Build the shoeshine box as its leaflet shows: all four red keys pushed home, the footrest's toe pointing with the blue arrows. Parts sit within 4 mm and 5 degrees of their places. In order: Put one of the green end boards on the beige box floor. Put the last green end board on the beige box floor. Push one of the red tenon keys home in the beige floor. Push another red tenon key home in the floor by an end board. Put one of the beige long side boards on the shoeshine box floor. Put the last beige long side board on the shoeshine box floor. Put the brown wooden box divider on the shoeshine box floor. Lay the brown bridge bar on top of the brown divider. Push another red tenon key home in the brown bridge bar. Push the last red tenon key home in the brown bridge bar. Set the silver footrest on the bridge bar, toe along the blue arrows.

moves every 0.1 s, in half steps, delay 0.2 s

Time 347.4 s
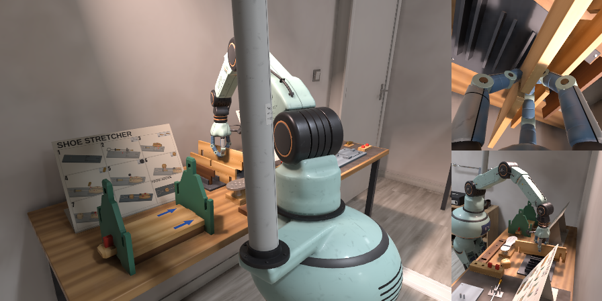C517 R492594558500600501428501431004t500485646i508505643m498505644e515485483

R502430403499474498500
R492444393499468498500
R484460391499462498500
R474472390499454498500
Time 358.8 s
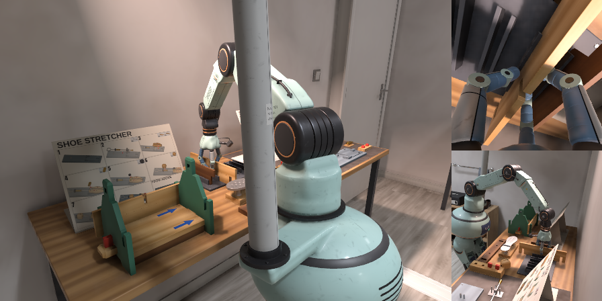C517 R479610552500600501426501432019t500481647i514509647m485509647e506496486

Rt500505500i495497500m505497500
Rt500500499i500499500m505497500
Ri501500499m505496499
Rm506495499
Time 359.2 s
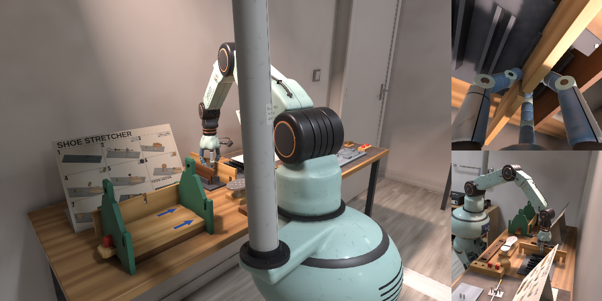C517 R479610552500600501426501432012t500484648i510507648m489507648e506495486

Rm506495499
Rt500511496i488492494m511492493
Rt500520490i477486484m521486482
R500498500t500526485i470482476m528482473
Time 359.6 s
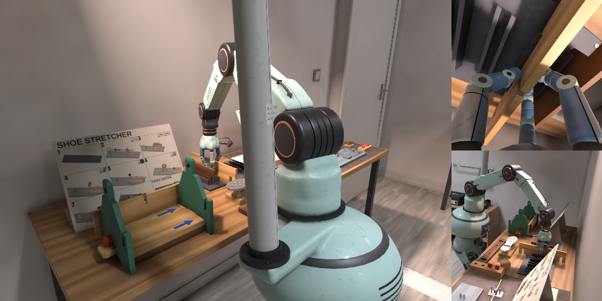C517 R479610552500600501426501432008t500483647i510506646m495505647e506496486

R500482500m526483475
R500466500t500525485i474484478m526483475
R500462500
R500468500
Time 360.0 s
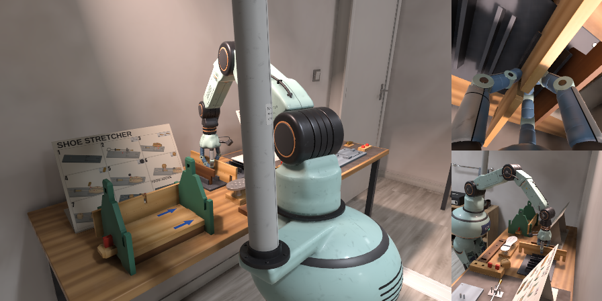C517 R479606552500600501426501432003t500485646i506505644m496505646e507493485

R500480500
hold
hold
R497472483500504500500
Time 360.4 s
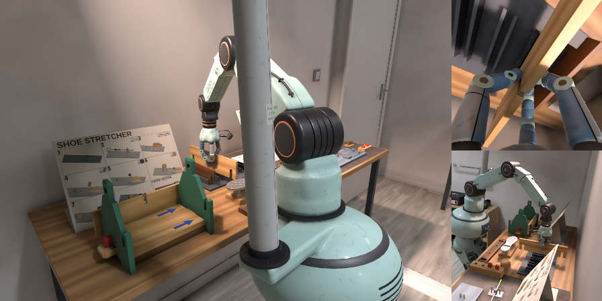C517 R479602552500600501426501432003t500485646i506505644m496505645e507491484

R495442461500510500500
R498422438500514500500
R500418418500518500500
R502422403497524499500
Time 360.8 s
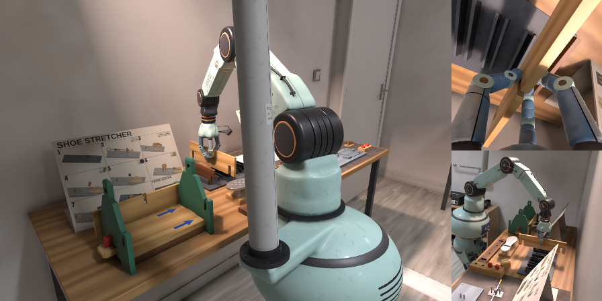C517 R479591545500600501422501437003t500485646i506505644m496505645e508480477

R505434395497528499500
R509444390497532499500
R511450386497538499500
R512456383497544499500
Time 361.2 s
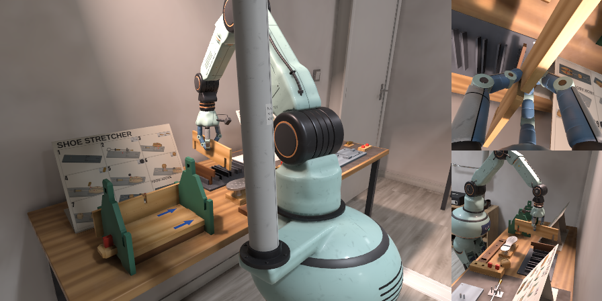C517 R480576522500600501411501455003t500485646i506505644m496505645e513462459

R513460382496548498500
R513462382495552499500
R512464381496556500500
R510470380496560498500
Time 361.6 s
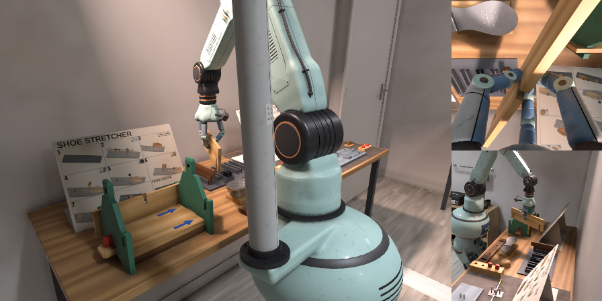C517 R482567497500600500401500489003t500485646i506505644m496505645e520450439

R506476378496560498500
R497484378496558498500
R489494381496558498500
R477508383495554499500
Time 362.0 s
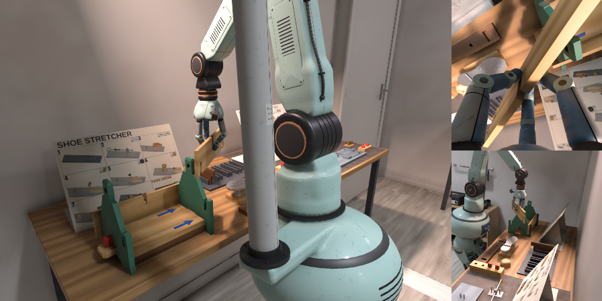C517 R483562470501600499406501533003t500485646i506505644m496505645e530444422

R463522384496548500500
R448538394497538499500
R440548408497528499500
R433556419497522499500
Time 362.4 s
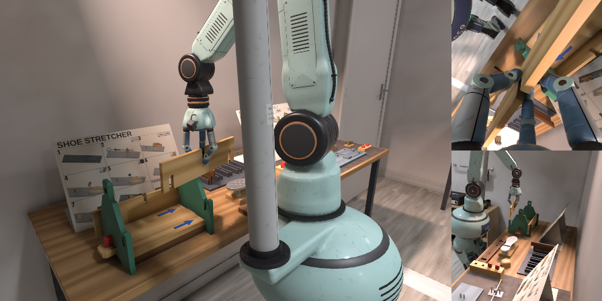C517 R475566445501600498423502564003t500485646i506505644m496505645e532443419

R431560427497518499500
R442550446496512500500
R457536463497506502500
R477520481
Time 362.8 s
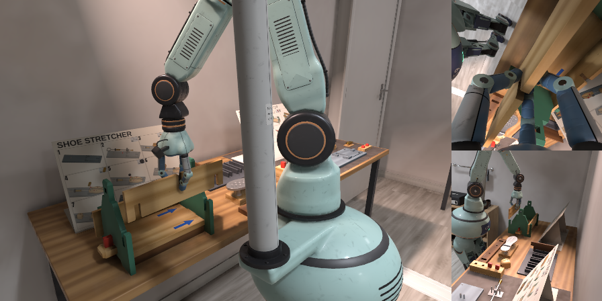C517 R461578429502600497433504574003t500485646i506505644m496505645e514447422

hold
hold
hold
R495510503
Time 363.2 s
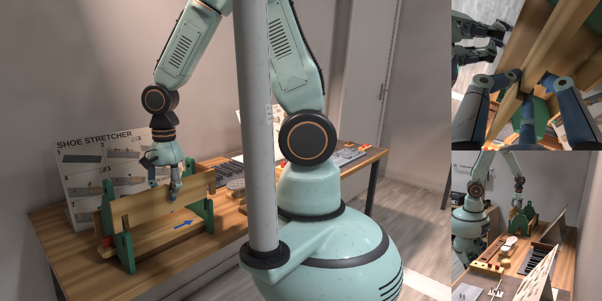C517 R458581427501600496433503574003t500485646i506505644m496505645e510449422

R490520506498502501500
R491526505
R497528502501502502500
R501536502
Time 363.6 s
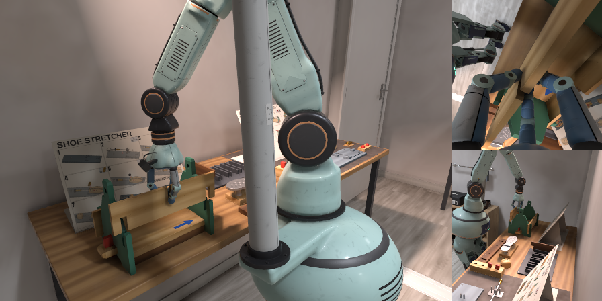C517 R457585428500600495434504575003t500485646i506505644m496505645e506450423

R502540499
R500526500
hold
hold
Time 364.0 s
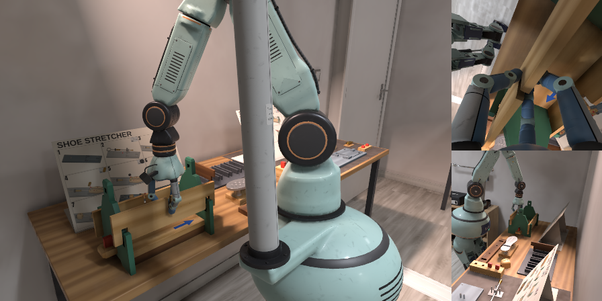C517 R457592428500600496434503575003t500485646i506505644m496505645e500453425

hold
R501510502502500499500
R501522502
R501532502499500498500
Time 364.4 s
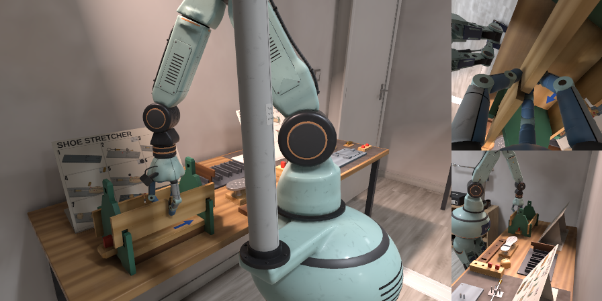C517 R457593428500600496434503575003t500485646i506505644m496505645e500454425

R499540503498500497500
R498540501
R500534500
R500520500
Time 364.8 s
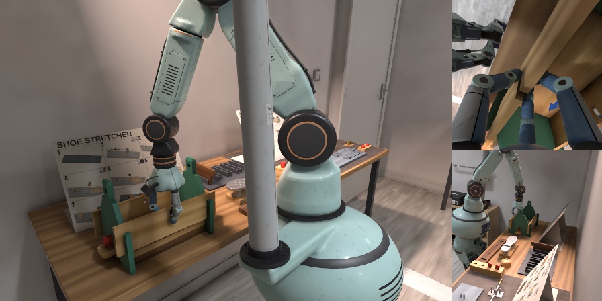C517 R457601428502600496434505575003t500485646i506505644m496505645e492459427

Rm525483476
hold
hold
R502504499499500498500
R501498497496500498500
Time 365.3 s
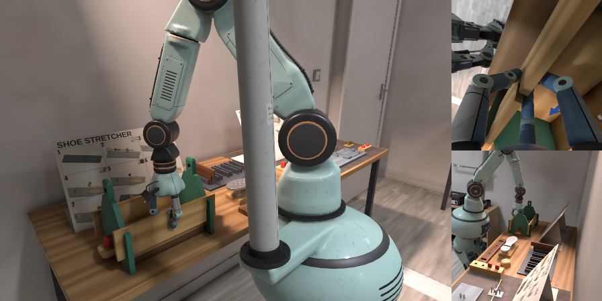C517 R457602428502600496434504575003t500484646i506504644m497504645e491459427

R501496497493500497500
R502496499493498497500
R502502499
R502508499499500498500
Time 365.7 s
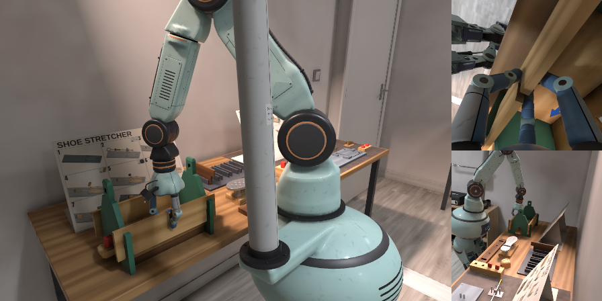C517 R457602428504600492434508575003t500485646i506505644m497505645e491460428

R502512499
R502512499501500502500
R502508499
hold
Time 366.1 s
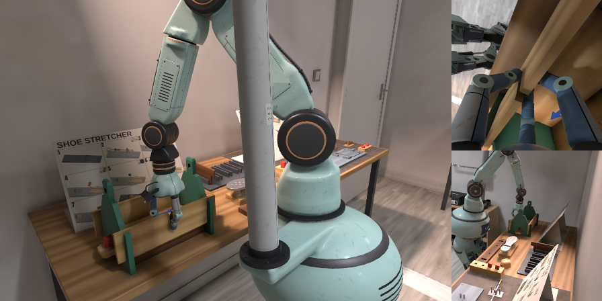C517 R457604428504600492434508575003t500485646i506505644m497505645e489461428

hold
Rt500513494i486491491m514490490
Rt500501500i499500500m501500500
Rt500498500i502501500m498501500
Rt500496500i503502500m497502500
R500502500t500489499i510505500m487506499
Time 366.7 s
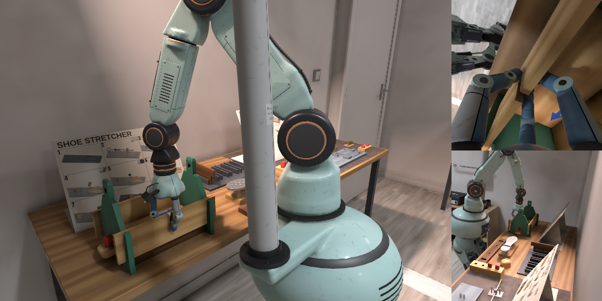C517 R457604428503600492434508575006t500484647i507506645m495506646e489461428

Rt500487500i513506501m482508500
Rt500493500i513506501m482507500
Rt500499500i508504501m491503501
Rt500502500
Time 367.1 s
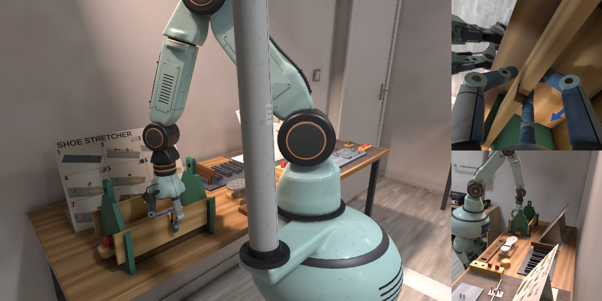C517 R457605428503600492434508575030t500472646i517511645m483512645e489461428

Ri502500501
R500482500
R502452499
R498434504500496500500
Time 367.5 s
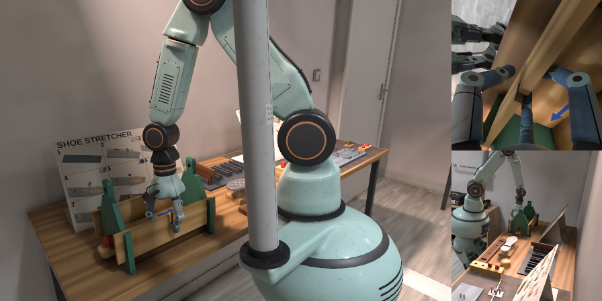C517 R457604428503600492434508575037t500473646i523513646m477514646e490460428

R491430512500490500500
R479430531501482502500
R465424558501472502500
R459426580501464502500
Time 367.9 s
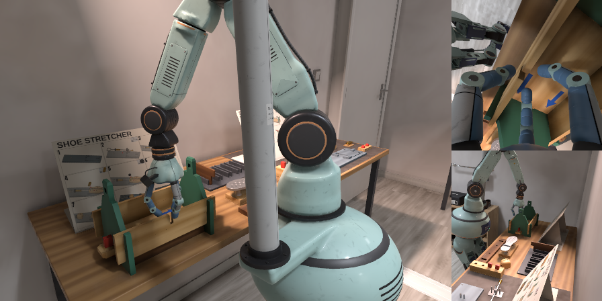C517 R456590430503600493430507571037t500473646i523513647m477513646e502453426

R462432595501458502500
R469444605502452503500
R481460612502444503500
R495474620502438503500
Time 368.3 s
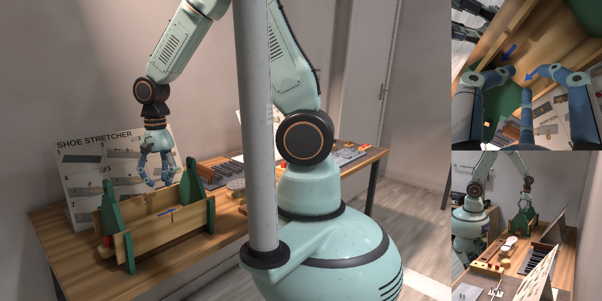C517 R448574448503600494413505548037t500473646i523513647m477513646e506452430

R507488621503436505500
R517500622503436505500
R526512622504438502500
R533522618504442502500
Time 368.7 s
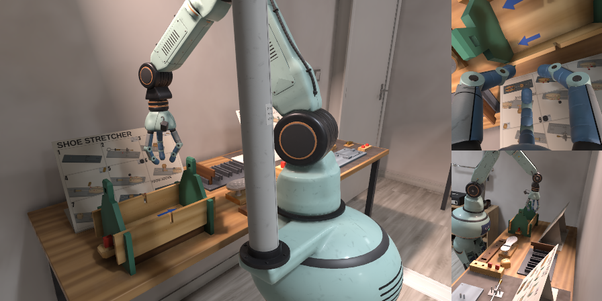C517 R448569475501600496400502504037t500473646i523513647m477513646e505455439

R538530615504448502500
R543536612504454502500
R546542608505460501500
R545548606505466501500
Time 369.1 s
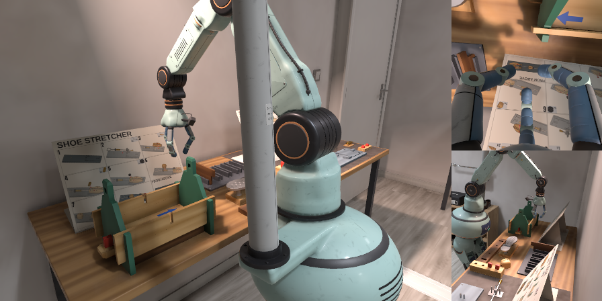C517 R456574500501600498407500462037t500473646i523513647m477513646e504461451

R541554604503472501500
R535560605503478501500
R525564604503482501500
R517558590504486500500
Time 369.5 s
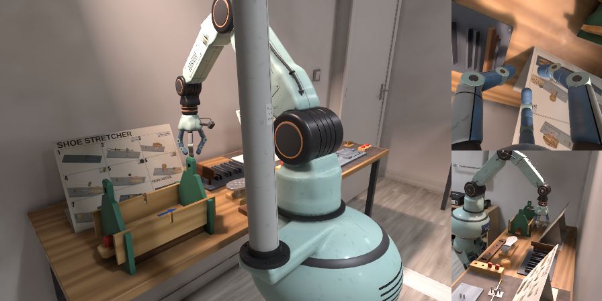C517 R466584524500600499419500441037t500473646i523513647m477513646e504472466

R507548570504490500500
R501532544503494501500
R499516517
hold
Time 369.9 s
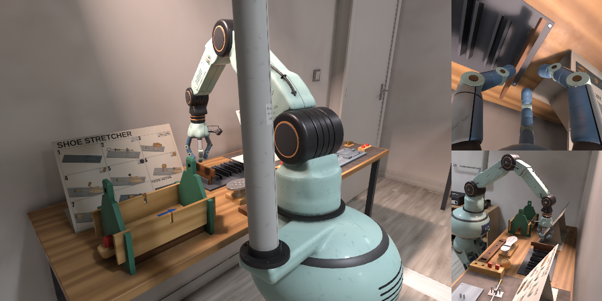C517 R469595542501600500426501433037t500473646i523513647m477513646e503484477

hold
hold
R500526500
R500548500
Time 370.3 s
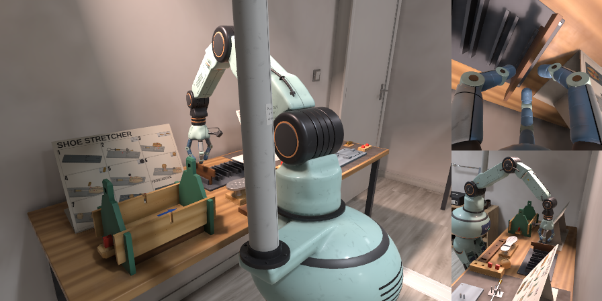C517 R469596543500600501426501433037t500473646i523513647m477513646e503485478

R500552500498500501500
R500540500
R500522500
hold
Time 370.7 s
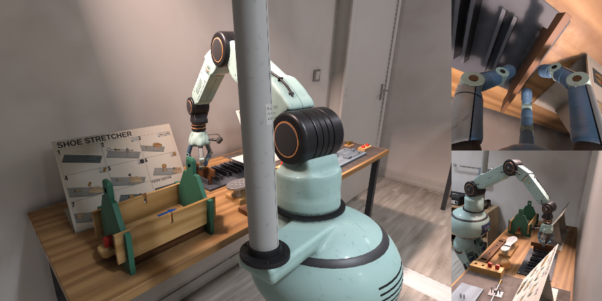C517 R469605543500600500426500433037t500473646i523513647m477513646e501490481

hold
Rt500505500i495498500m504498500
hold
Rt500505500i495498500
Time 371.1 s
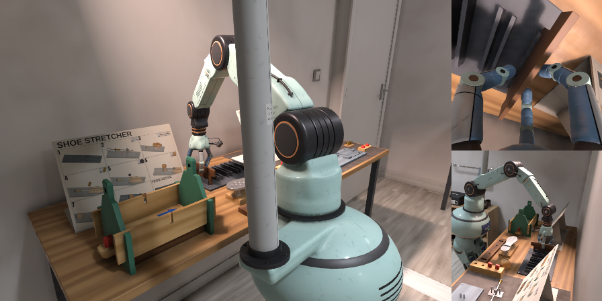C517 R469607543500600500426500433036t500474646i523513647m477513646e501491481

Rt500505500i495497500m504498500
Rt500505500i496497500m504498500
Rt500505500i495497500m504498500
Rt500505500i495497500m504498500
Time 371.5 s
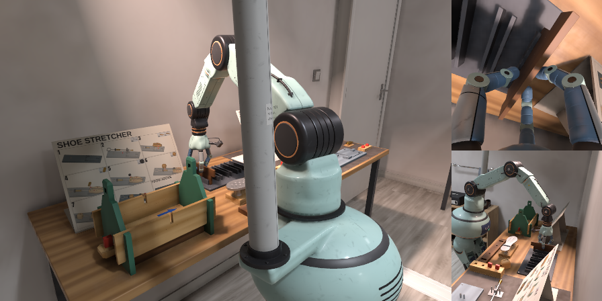C517 R469607543500600500426500433023t500481646i517510647m482511646e501491481

Rt500505500i495497500m504497500
Rt500505500i495497500m504497500
Rt500499500i499499499m504497500
Rt500499500m504497500
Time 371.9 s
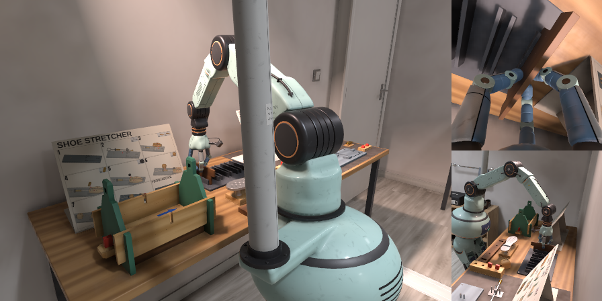C517 R469607543500600500426500433013t500486647i512507647m486508647e501491481

R500502500m504497500
Ri501500500m505497500
Rm505497499
Rm505496499
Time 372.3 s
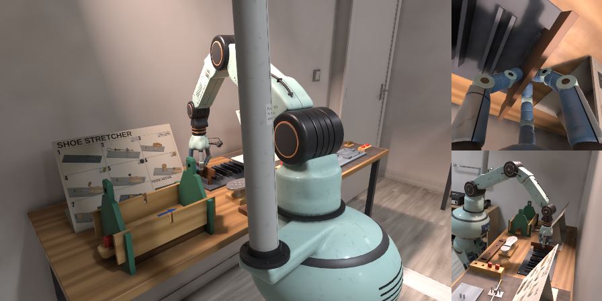C517 R469607543500600500426500433011t500484647i512507646m490506647e501491481

Rt500503499i499499500m502498499
Rt500512495i488493493m512492492
Rt500521489i477487484m523486482
R500496500t500526484i473484477m528482474
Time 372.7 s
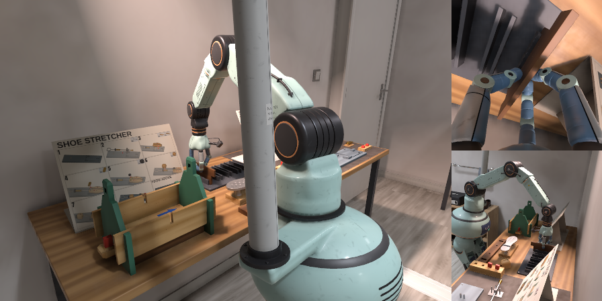C517 R469607543500600500426500433007t500485647i510506646m494505647e501491481

R500482500m525482476
R500468500t500525484i475485479m526482475
R500464500m526482476
R499468498
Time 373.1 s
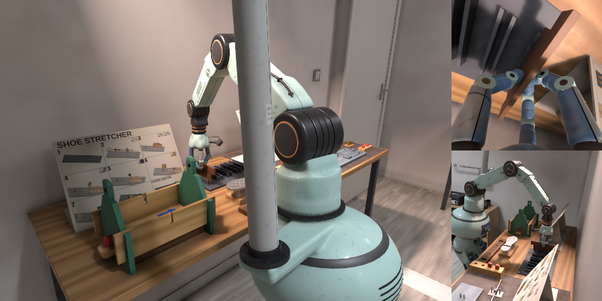C517 R469603543500600500426500433002t500487646i507505644m496505645e502489480

R499480498
hold
hold
hold
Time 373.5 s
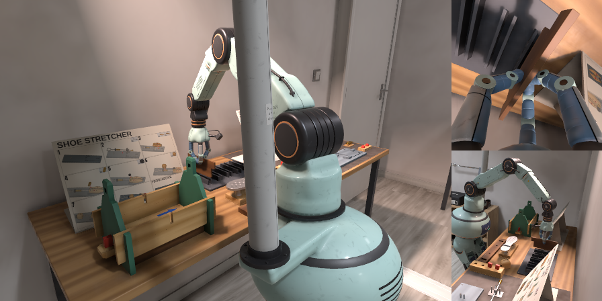C517 R469599542500600500426500433002t500487646i507505644m496505645e502486478

R503476477
R505450453
R503428431
R499420417
R489418408
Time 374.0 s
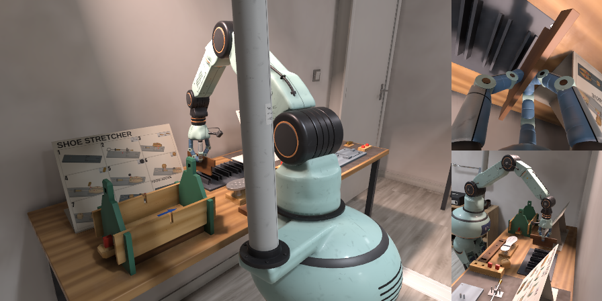C517 R469592536499600501426500433002t500487646i507505644m496505645e504476471

R480420405
R471426405
R460430403
R452438400
